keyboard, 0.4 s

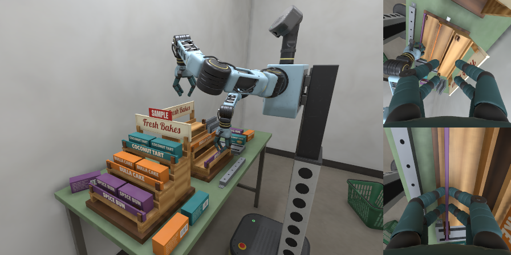R 170 452 998, -7 100 4, -84 -8 54, 0, tips 19 -8 130, 19 8 130, -19 8 130, -19 -9 130. L -30 124 939, 5 97 24, -98 0 19, 28, tips 19 22 131, 19 -22 131, -19 -22 131, -19 22 131. Base. Camera 532, 0 31 95, 100 0 0

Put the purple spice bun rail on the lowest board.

R> f4 w1 L> x1
